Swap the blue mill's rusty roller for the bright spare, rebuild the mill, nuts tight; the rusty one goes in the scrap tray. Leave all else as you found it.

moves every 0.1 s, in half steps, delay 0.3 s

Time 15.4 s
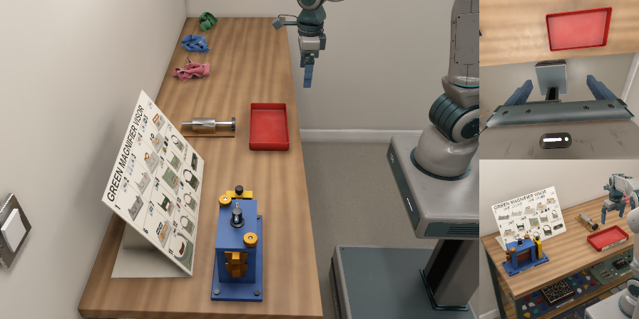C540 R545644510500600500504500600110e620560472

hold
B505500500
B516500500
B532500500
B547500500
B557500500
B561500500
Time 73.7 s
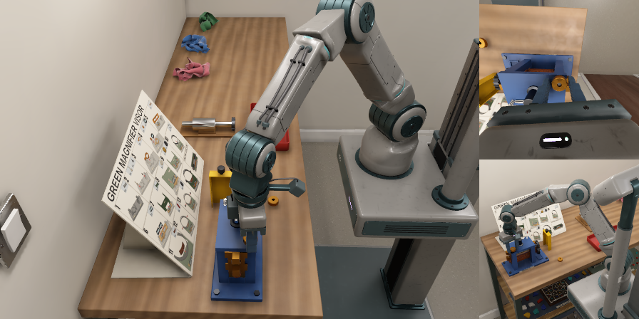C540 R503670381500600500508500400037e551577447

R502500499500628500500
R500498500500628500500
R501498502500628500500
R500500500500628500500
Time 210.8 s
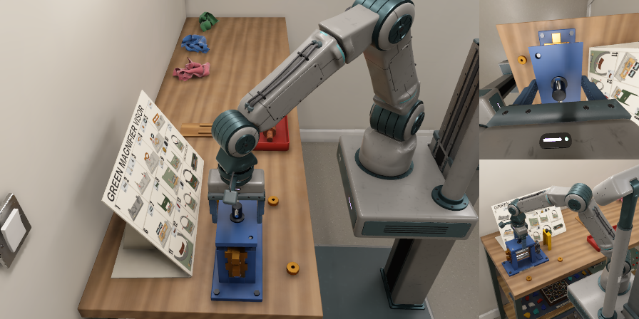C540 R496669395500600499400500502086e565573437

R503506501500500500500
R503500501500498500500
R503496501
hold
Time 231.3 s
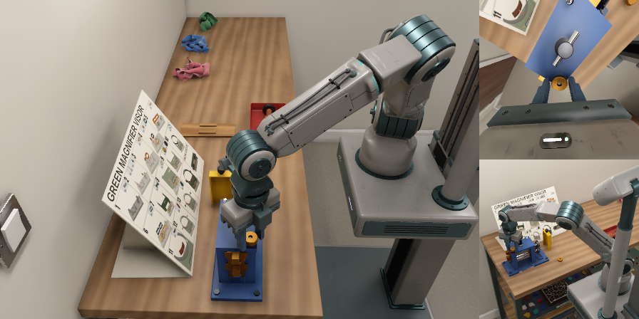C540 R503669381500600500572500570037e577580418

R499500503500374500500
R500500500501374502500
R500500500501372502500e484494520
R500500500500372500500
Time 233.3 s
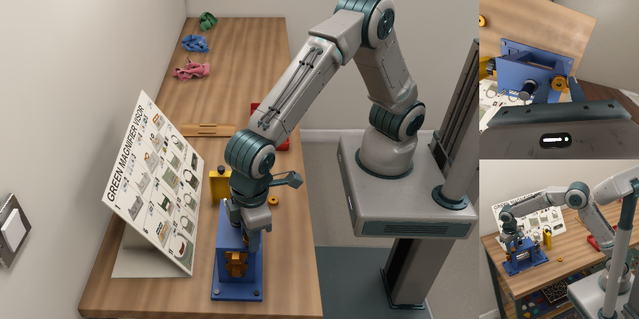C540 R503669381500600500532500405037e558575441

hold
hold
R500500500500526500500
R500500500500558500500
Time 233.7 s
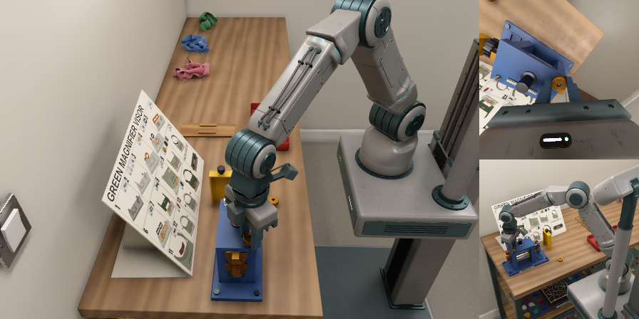C540 R503669381500600500557500418029e557575442

R500500500500592500500
R500500500500612500500
R500500500500624500500
R500500500500628500500
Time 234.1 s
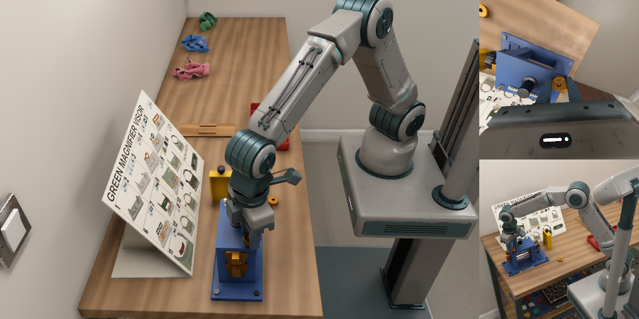C540 R503669381500600500535500406029e557575441

R502500499500628500500e524500475
R502500499500628500500
R502500499500628500500
R502500499500628500500
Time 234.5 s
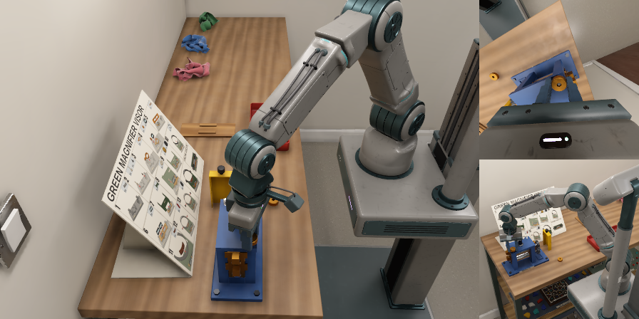C540 R503669381500600500463500407029e561575438

R502500499500628500500
R502500499500628500500e522504474
R502500499500628500500
R502500499500628500500
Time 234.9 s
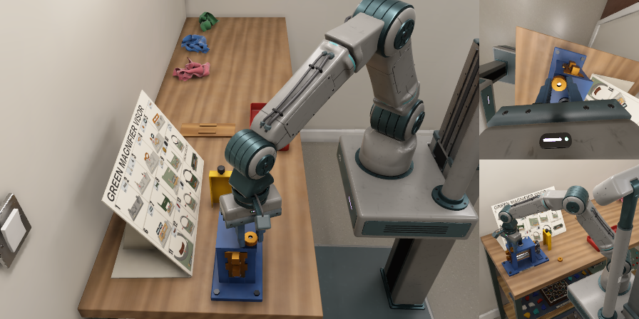C540 R503669381500600500402500480029e565575433

R502500499500628500500
R502500499500628500500e522506474
R502500499500628500500
R502500499500628500500
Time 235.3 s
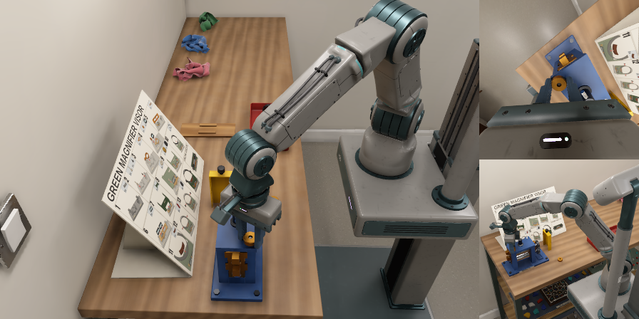C540 R503669381500600500423500563029e569576428

R502500499500628500500
R502500499500628500500e523512469
R502500499500628500500
R502500499500628500500
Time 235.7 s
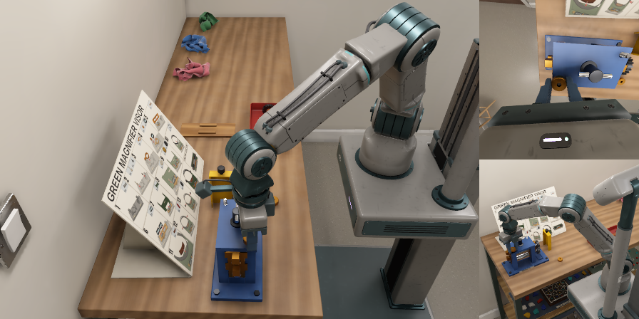C540 R503669381500600500500500600029e573577424

R502500499500628500500
R502500499500628500500e523520466
R502500499500628500500
R502500499500624500500
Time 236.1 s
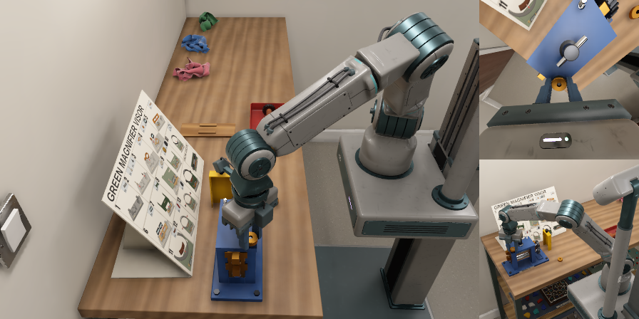C540 R503669381500600500577500564029e577580418

R501500497500604500500
R501500497500580500510
R501500497500546500508
R501502502500514500500
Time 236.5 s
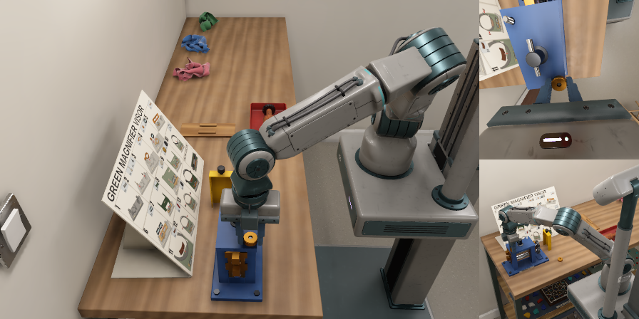C540 R503669381500600500600500493029e581583411

R499500503500476500500e499498503
R499500503500446500500
R500500500500412500500
R499500503500390500500
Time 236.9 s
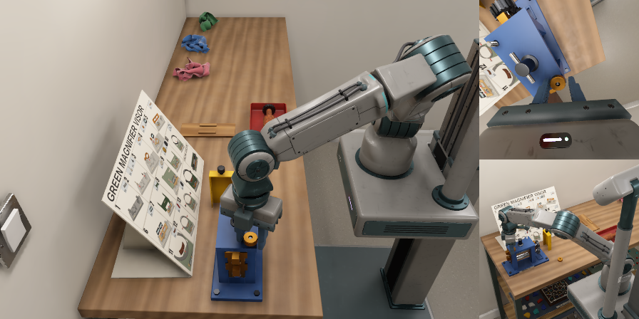C540 R503670381500600500591500459037e583585409

R499500503500378500500
R500498500500374500500e481482529
R500498500500374500500
R500500500500374500500
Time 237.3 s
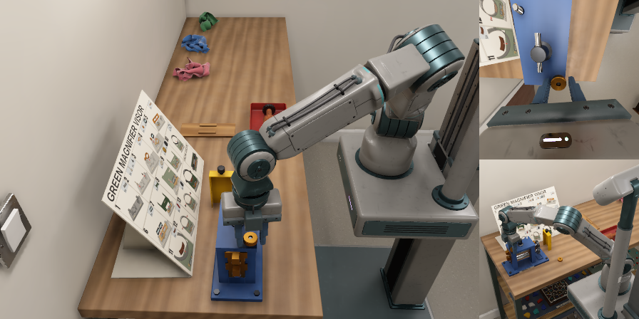C540 R503670381500600500598500520037e580583413

R500500500500374500500
R498500501500374500500
R500498500500376500500e481490526
R501500502500376500500
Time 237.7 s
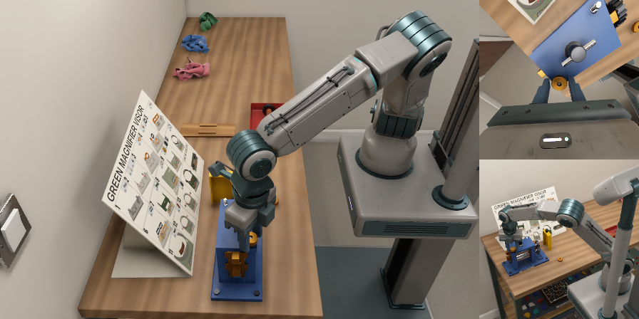C540 R503670381500600500548500588037e576579419

R500500500500374500500
R498500501500374500500
R498500501500374500500e482494521
R501500502500374500500
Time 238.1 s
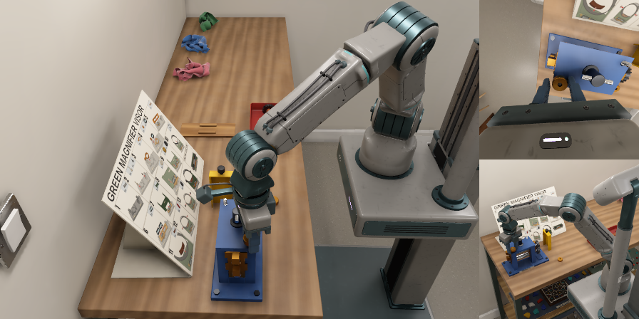C540 R503670381500600500465500594037e572577424

R501498502500374500500
R501498502500376500500
R500500500500376500500
R500500500500374500500e485500517
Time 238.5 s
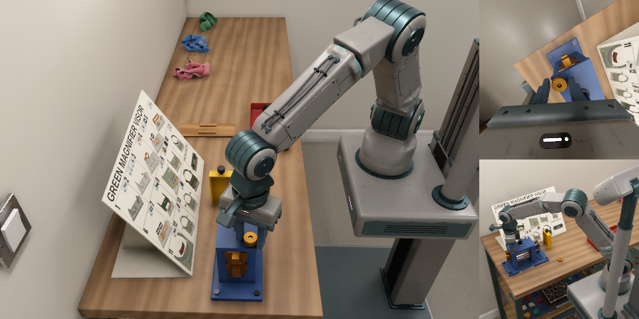C540 R503670381500600500410500544037e568576429

R500500500500374500500
R500500500500374500500
R500500500500376500500
R498500501500378500500
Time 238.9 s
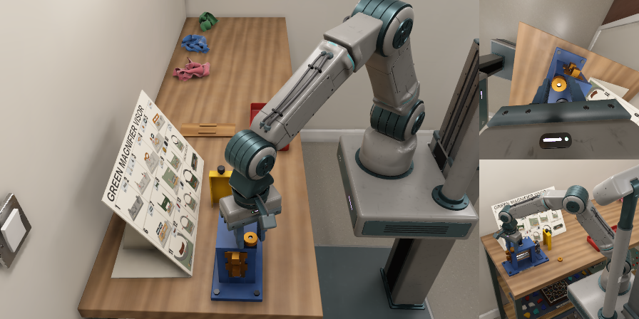C540 R503670381500600500413500450037e564575434

R500500500500396500500
R501500502500420500463
R500500500500456500500
R500500500498482501500
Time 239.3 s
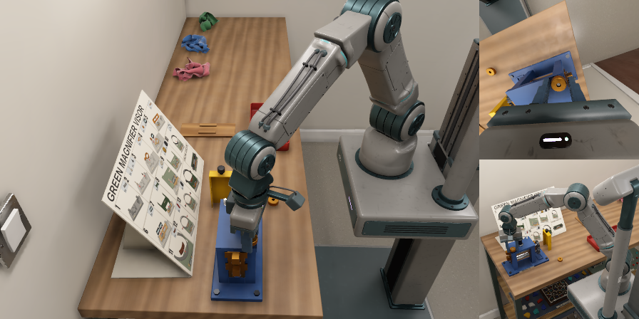C540 R503670381500600500480500402037e560575438

hold
hold
hold
R500500500500528500500
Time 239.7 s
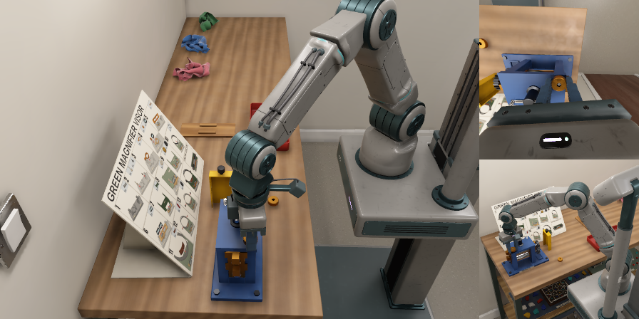C540 R503670381500600500508500400028e558575440

R500500500500558500500
R500500500500590500500e519498481
R500500500500612500500
R502500499500624500500
R502500499500626500500
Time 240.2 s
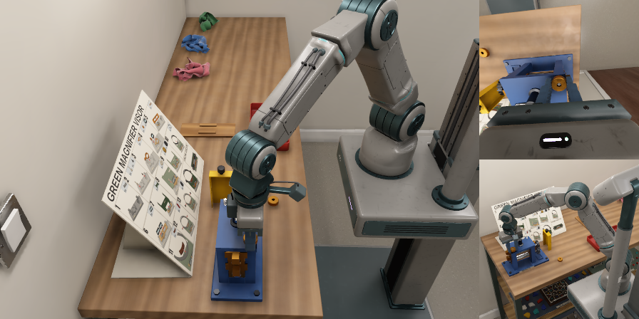C540 R503670381500600500496500400028e559575439

R502500499498626501500
R502500499498626501500e523502476
R500500500498626501500
R500500500500626500500
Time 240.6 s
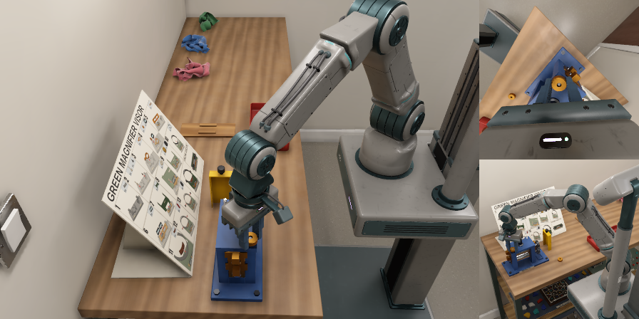C540 R503670381500600501421500438028e563575435

R500500500500628500500
R502500499500628500500
R502500499500626500500e523506473
R502500499500626500500
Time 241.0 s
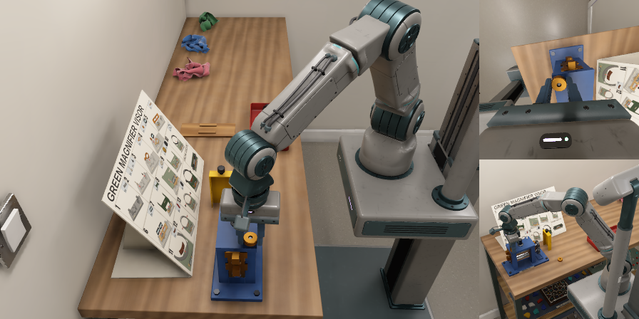C540 R503670381500600500400500510028e567576430

R502500499500626500500
R502500499500626500500
R502500499500626500500
R502500499500628500500e523512469
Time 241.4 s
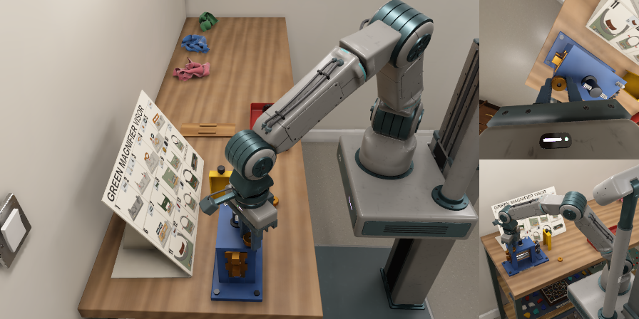C540 R503670381500600500453500588028e571577425

R502500499500628500500
R502500499500626500500
R502500499500626500500
R502500499500626500500e523520466
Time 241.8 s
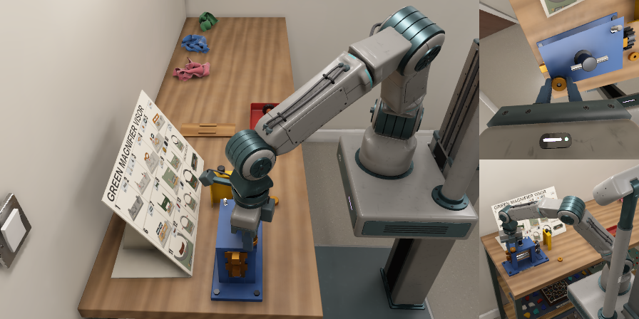C540 R503670381500600500527500596028e575578420

R502500499500626500500
R501500497500622500500
R501500497500606500500
R501500497500580500510
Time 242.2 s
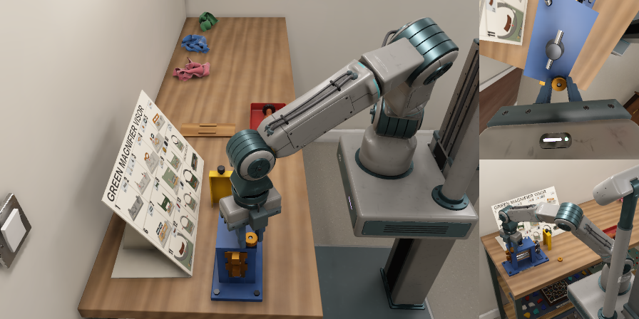C540 R503670381500600500595500531028e579582414

R501500497500546500509
hold
hold
R499500503500496500500
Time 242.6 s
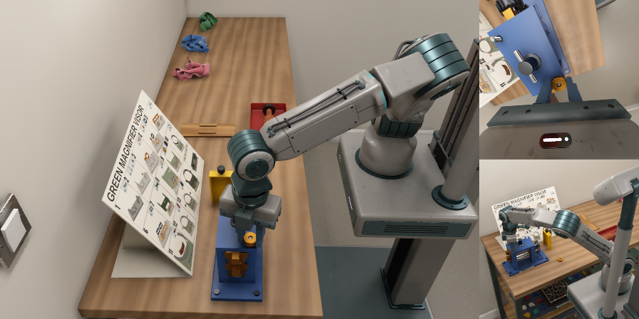C540 R503670381500600500594500465028e582585409

R501500502500474500500e498498504
R501500502500446500500
R501500502500412500500
R498500501500388500500
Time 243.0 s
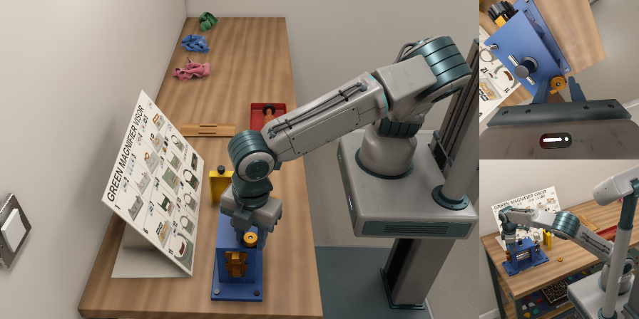C540 R503670381500600500588500453037e583586408

R498500501500376500500
R498500501500374500500e481482529
R500498500500376500500
R501500502500376500500
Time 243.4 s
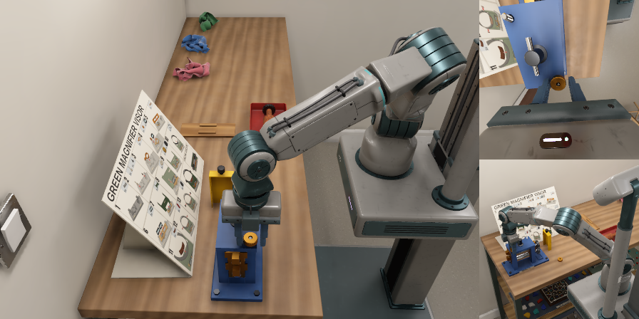C540 R503670381500600500600500505037e580583412

R500498500500374500500
R501500502500374500500
R500498500500374500500e482490524
R500500500500374500500
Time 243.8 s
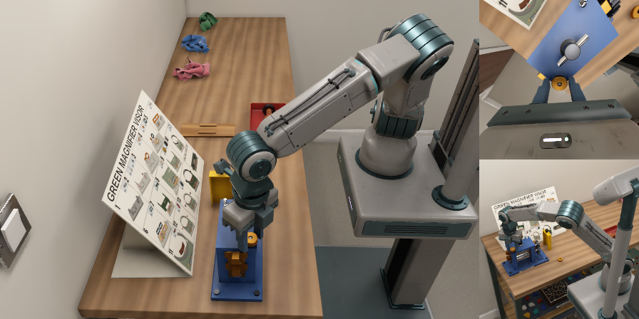C540 R503670381500600500561500579037e576579418

R500500500500374500500
R500500500500376500500
R499500503500376500500
R500500500500374500500
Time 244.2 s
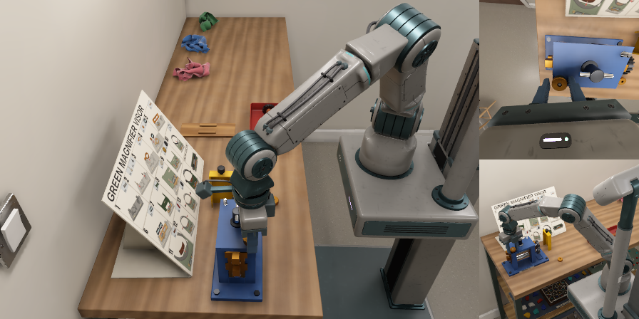C540 R503670381500600500479500598037e572577424

R500500500500374500500e484496520
R500498500500374500500
R501498502500374500500
R499500503500374500500
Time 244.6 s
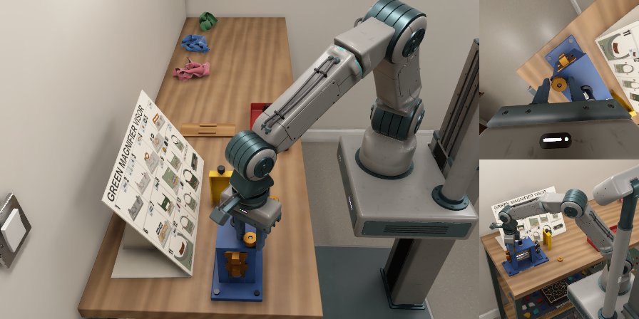C540 R503670381500600500412500547037e568576429

R498500501500376500500
R500500500500376500500e485500517
R500500500500374500500
R501500502500378500500
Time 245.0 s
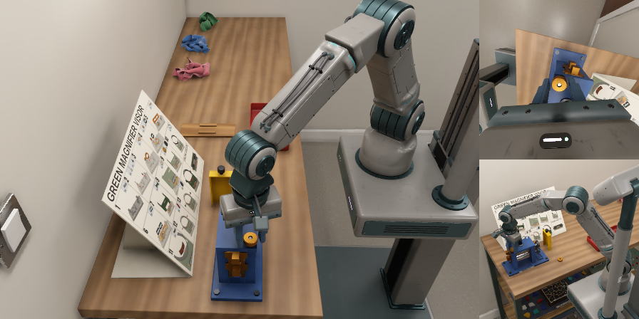C540 R503670381500600500407500463037e564575434

R500500500500396500500
R500500500500420500463
R500500500498454501500
hold
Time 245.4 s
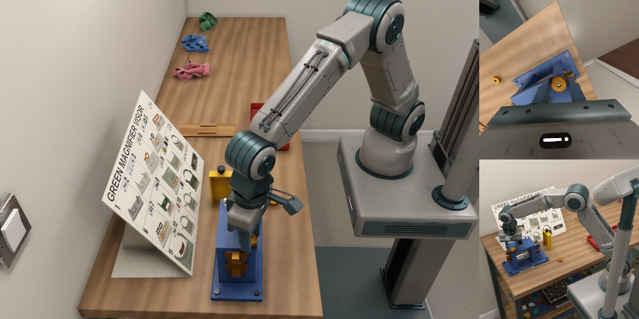C540 R503670381500600500467500406037e561575437

hold
hold
hold
R499500498500526500500
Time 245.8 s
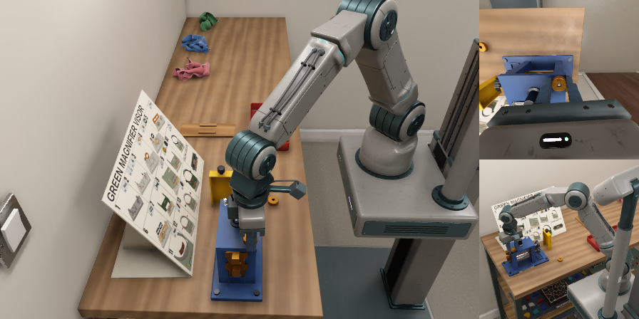C540 R503670381500600500504500400029e559575439

R499500498500556500500
R499500498500590500500
R499500498500612500500e522498479
R500500500500624500500
R500500500500628500500
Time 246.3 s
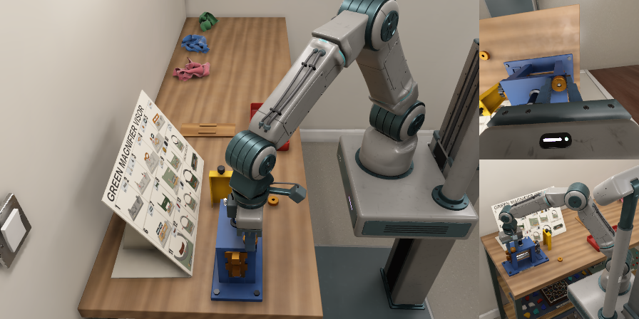C540 R503670381500600500487500401029e559575439

R500500500500628500500
R500500500500626500500
R500500500500624500500e523502476
R500500500500626500500
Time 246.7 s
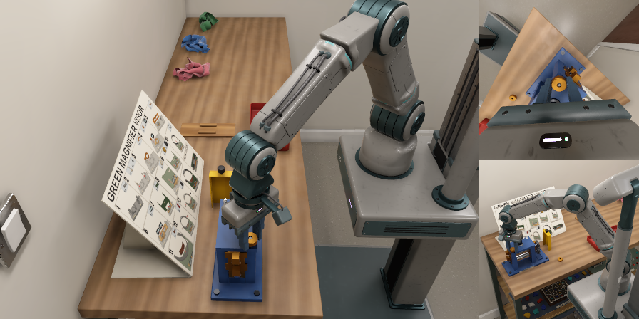C540 R503670381500600500419500441029e563575435

R500500500500626500500
R500500500500626500500
R502500499500624500500
R502500499500626500500e523508473
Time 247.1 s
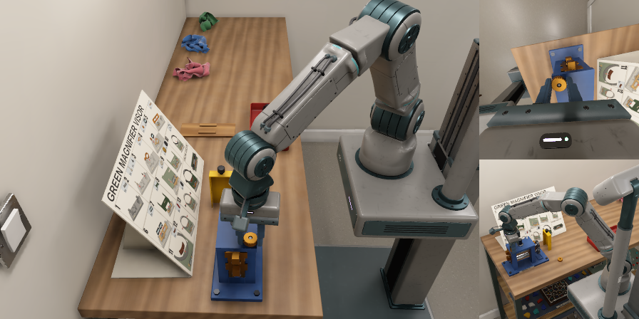C540 R503670381500600500403500523029e567576430

R502500499500626500500
R502500499500626500500
R502500499500624500500
R502500499500624500500e523512469
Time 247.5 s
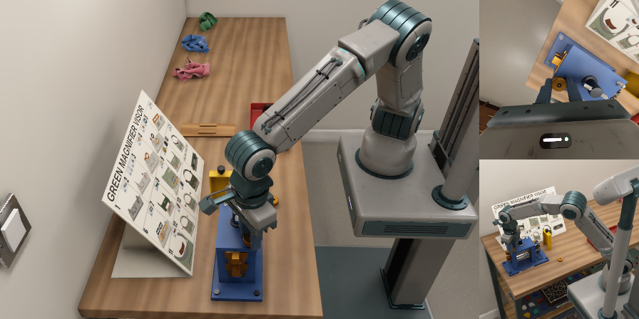C540 R503670381500600500445500583029e571577426

R502500499500626500500
R502500499500624500500
R501500497500606500500
R500500500500584500500
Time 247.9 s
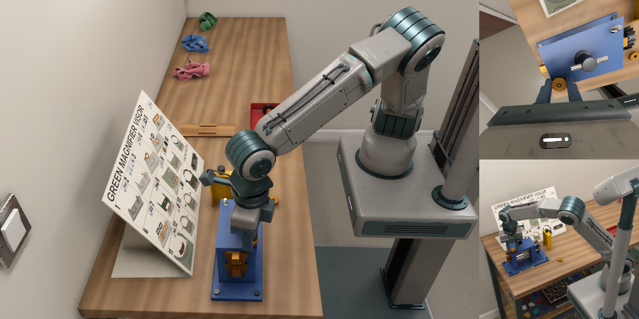C540 R503670381500600500537500593029e575579420

R498500501500566500500
R499502503500554500500
R501502502500532500500e509508487
R501502502500514500500
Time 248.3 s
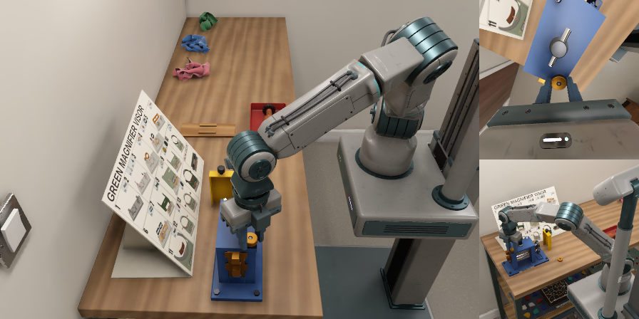C540 R503670381500600500589500546029e578581415

hold
hold
R501502502500530500500
R501502502500554500500
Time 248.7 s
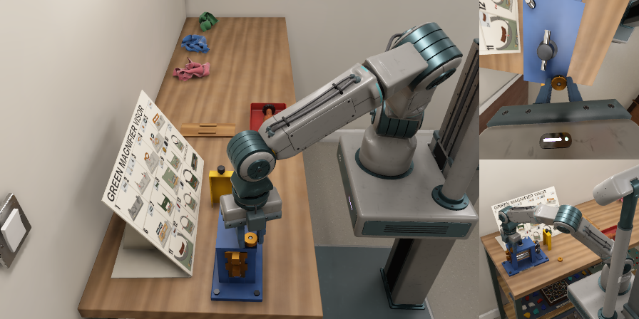C540 R503670381500600500597500524029e580582413

R500500500500546500500
R502500499500522500500
hold
hold
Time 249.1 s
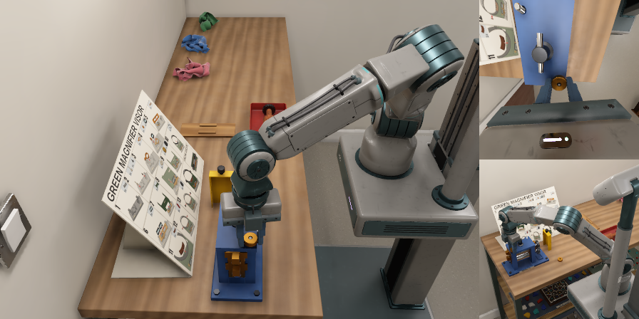C540 R503670381500600500600500506029e580583412

R501500502499504498510
hold
R501500502500504500500
R500500500
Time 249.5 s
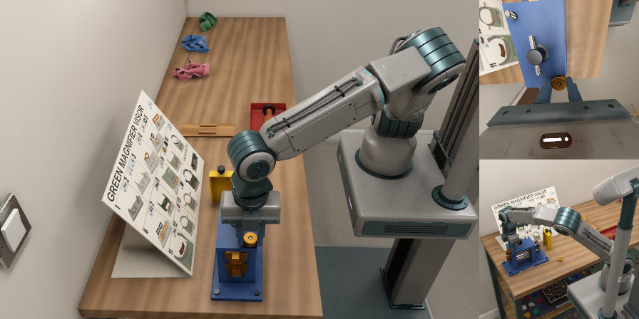C540 R503670381500600500600500498029e581583412

R500496500
R498478501
R500458504500498500503
R505438516500484500500
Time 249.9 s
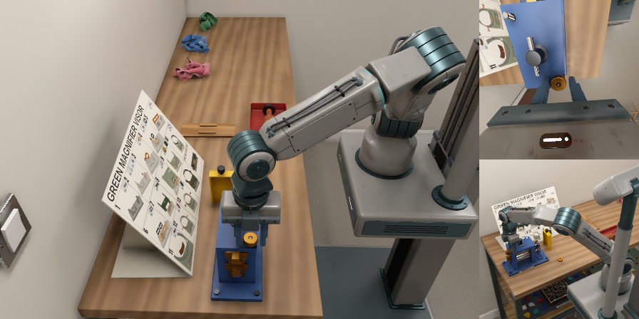C540 R503670381500600500600500497039e581583412

R509432532500466500500
R513448553500440500500
R518476569500418500500e512454566
R521502577500404500500e510458567
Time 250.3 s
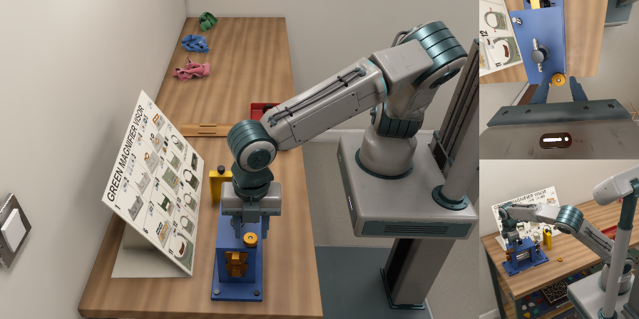C540 R503663382500600500600500500042e582581414

R521516577500398500500
R520526575500398500500
R520530572500398500500
R519534571500398500500
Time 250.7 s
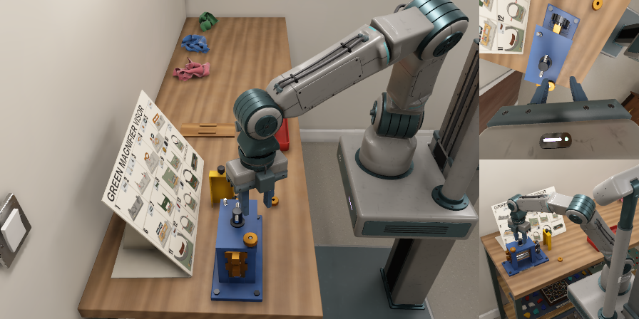C540 R507657394500600500587500549042e584572427

R519536571500396500500
R518540569501396502500
R519542566501398502500
R518544565501398502500
